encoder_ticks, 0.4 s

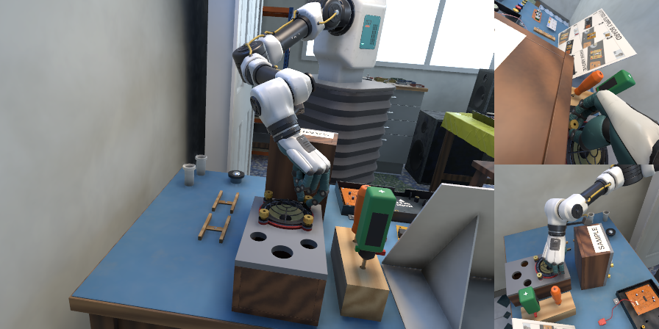R joints 4 63 77 85 -58 -40, 423 -572 137, 0 0 -100, 93 36 0, 8, tips 12 37 124, 25 61 126, 6 58 126, -10 40 59, -21 39 54. Torso joints 440. Base. Camera 878 -1057 456, -76 54 -36, 55 83 7
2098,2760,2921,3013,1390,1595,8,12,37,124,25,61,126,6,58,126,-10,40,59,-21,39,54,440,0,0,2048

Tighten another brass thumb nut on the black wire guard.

1990,2791,3022,2881,1517,1906,0,17,45,121,23,56,124,6,54,124,-11,42,58,-21,41,53,440,0,0,2048
